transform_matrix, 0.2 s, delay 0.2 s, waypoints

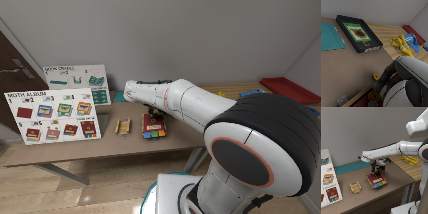R 486 196 57, 0 0 -100, 57 -82 0, 7, tips 25 46 153, 25 89 156, 9 61 102, -14 58 90, -30 56 81. Base. Camera 22 161 594, 71 4 -70, 6 -100 0
matrix: 0.823 0.568 -0.002 0.486 0.568 -0.823 0.002 0.196 -0.001 -0.003 -1.000 0.057; gripper: 0.007; thumb: 0.025 0.046 0.153; index: 0.025 0.089 0.156; middle: 0.009 0.061 0.102; ring: -0.014 0.058 0.090; little: -0.030 0.056 0.081
base: 0.000 0.000 0.000

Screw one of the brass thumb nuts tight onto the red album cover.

matrix: 0.995 -0.101 0.014 0.486 -0.101 -0.995 0.001 0.198 0.014 -0.002 -1.000 0.057; gripper: 0.000; thumb: 0.026 0.053 0.151; index: 0.026 0.080 0.153; middle: 0.009 0.061 0.095; ring: -0.015 0.058 0.084; little: -0.029 0.057 0.076
base: 0.001 0.000 0.000
